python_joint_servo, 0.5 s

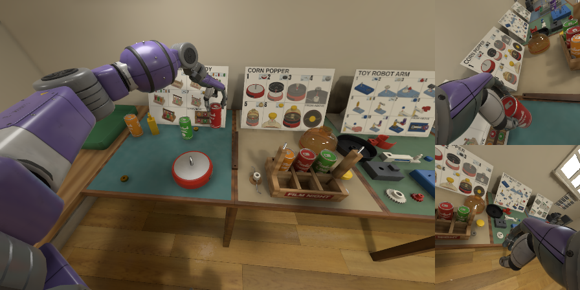R joints 148 84 -97 129 -106 82 -125, 449 -319 266, 0 0 -100, 98 -17 0, 22, tips 15 28 125, 23 65 125, 6 65 125, -10 40 66. L joints 115 53 -78 69 94 -60 -17, 652 315 174, 0 1 -100, -87 50 0, 46, tips 15 -15 124, 24 -76 125, 6 -76 125, -10 -42 56. Torso joints 378. Base. Head 29 44. Camera 174 40 481, 63 35 -69, 49 -87 0
right.servo_j([2.579, 1.465, -1.698, 2.257, -1.844, 1.438, -2.175])
right.gripper.move(0.022)
right.move_thumb(0.015, 0.028, 0.125)
right.move_index(0.023, 0.065, 0.125)
right.move_middle(0.006, 0.065, 0.125)
right.move_ring(-0.010, 0.040, 0.066)
left.servo_j([1.999, 0.931, -1.368, 1.207, 1.645, -1.046, -0.297])
left.gripper.move(0.046)
left.move_thumb(0.015, -0.015, 0.124)
left.move_index(0.024, -0.076, 0.125)
left.move_middle(0.006, -0.076, 0.125)
left.move_ring(-0.010, -0.042, 0.056)
torso.move(0.378)
base.move(0.000, 0.000, 0.000)
head.move(0.507, 0.766)

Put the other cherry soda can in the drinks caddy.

right.servo_j([2.577, 1.466, -1.700, 2.258, -1.846, 1.435, -2.174])
right.move_index(0.023, 0.066, 0.126)
left.servo_j([2.149, 0.934, -1.370, 1.520, 1.584, -1.172, -0.004])
left.gripper.move(0.031)
left.move_thumb(0.016, -0.033, 0.121)
left.move_index(0.023, -0.066, 0.124)
left.move_middle(0.006, -0.066, 0.123)
left.move_ring(-0.010, -0.041, 0.056)
